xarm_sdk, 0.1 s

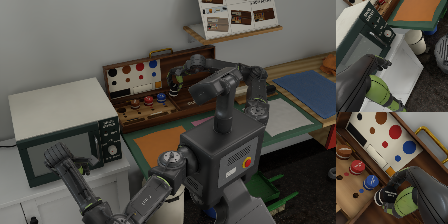R 540 -213 122, 17 0 -99, 98 6 17, 36, tips 15 21 124, 24 72 126, 6 72 125, -10 43 56, -22 41 51. L 236 473 122, -7 6 -100, -70 71 9, 96, tips 15 12 123, 21 -106 124, 4 -106 125, -13 -107 122, -28 -104 102. Base. Camera -673 814 1056, 64 -52 -57, -63 -78 0
right.set_servo_cartesian([540.4, -213.1, 121.7, 170.4, 0.3, 93.2])
right.set_gripper_position(323)
right.move_thumb(15.0, 20.6, 124.4)
right.move_index(23.7, 72.0, 125.5)
right.move_middle(5.8, 72.1, 125.2)
right.move_ring(-10.0, 43.4, 55.8)
right.move_little(-21.6, 41.4, 50.8)
left.set_servo_cartesian([235.5, 472.8, 122.1, 174.9, -0.3, -135.7])
left.set_gripper_position(850)
left.move_thumb(15.1, 12.0, 123.1)
left.move_index(21.1, -105.7, 124.2)
left.move_middle(4.0, -106.2, 125.3)
left.move_ring(-12.5, -106.9, 121.5)
left.move_little(-28.1, -104.4, 102.2)
base.move(0.0, 0.0, 0.0)

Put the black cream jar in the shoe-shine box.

right.set_servo_cartesian([556.9, -169.5, 121.2, 171.1, 0.1, 98.2])
right.set_gripper_position(191)
right.move_thumb(16.9, 43.2, 118.5)
right.move_index(22.3, 60.0, 123.1)
right.move_middle(5.8, 61.3, 122.0)
right.move_ring(-10.2, 43.7, 55.5)
right.move_little(-21.2, 41.4, 50.8)
left.set_servo_cartesian([235.5, 472.9, 122.1, 175.0, -0.3, -135.7])
